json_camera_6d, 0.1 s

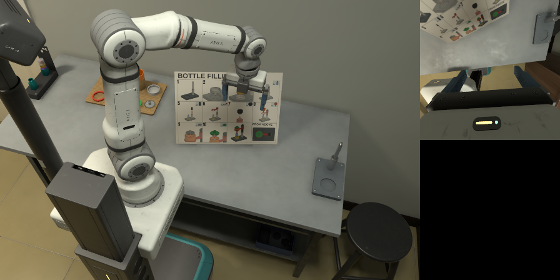R 106 -122 1188, -1 62 78, 95 26 -20, 110. Base. Camera 1246, 1 -62 -78
{"arm": {"position": [0.106, -0.122, 1.188], "rotation": [0.323, -0.739, 0.591, 0.946, 0.257, -0.196], "gripper": 0.110}, "base": [0.000, 0.000, 0.000]}

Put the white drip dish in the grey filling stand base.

{"arm": {"position": [0.107, -0.120, 1.186], "rotation": [0.325, -0.739, 0.590, 0.946, 0.259, -0.196], "gripper": 0.110}, "base": [0.003, -0.001, 0.020]}
